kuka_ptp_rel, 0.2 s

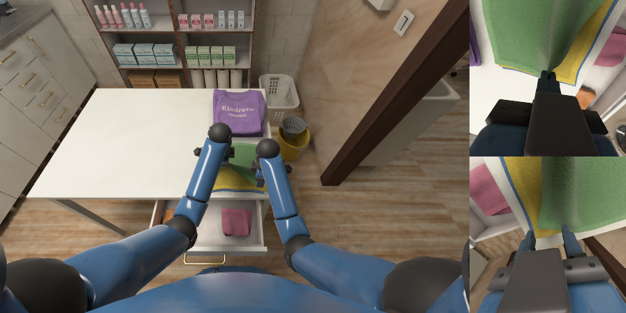R joints -15 13 99 -1 -107 -69, 507 -110 860, 7 0 -100, 99 -12 7, 55. L joints -21 22 92 -3 -106 -70, 557 46 899, 14 0 -99, -99 0 -14, 5. Torso joints 682. Base. Head 0 55. Camera 103 0 1598, 57 0 -82, 0 -100 0

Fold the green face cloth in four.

R: PTP_REL {A1 -1.57, A2 -3.60, A3 4.91, A4 -1.96, A5 3.28, A6 4.70}
R: GRIP(48.8)
L: PTP_REL {A1 -0.07, A2 -0.10, A3 0.82, A4 -0.29, A5 0.02, A6 -0.06}
L: GRIP(0.0)
